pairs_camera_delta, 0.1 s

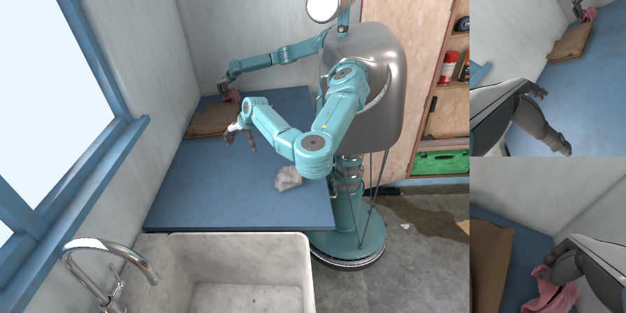R -64 -369 1674, 9 73 67, -73 -41 54, 1, tips 15 37 124, 21 52 126, 5 54 125. L 27 -42 1069, 17 78 60, 78 27 -57, 96, tips 15 12 123, 22 -106 124, 4 -106 125. Base. Camera 1634, -17 -78 -61

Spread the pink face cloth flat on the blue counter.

R: position x=-3 y=-19 z=-12 rotation rx=+0.4 ry=-1.0 rz=-0.2 grip=-1 thumb thumb_x=+6 thumb_y=+39 thumb_z=-21 index index_x=-3 index_y=-27 index_z=-15 middle middle_x=+0 middle_y=-14 middle_z=-8 | L: position x=+0 y=+0 z=+0 thumb thumb_x=+0 thumb_y=+0 thumb_z=+0 index index_x=+0 index_y=+0 index_z=+1 middle middle_x=+0 middle_y=+0 middle_z=+0 | base forward=+0 left=+0 turn_left=+0.0
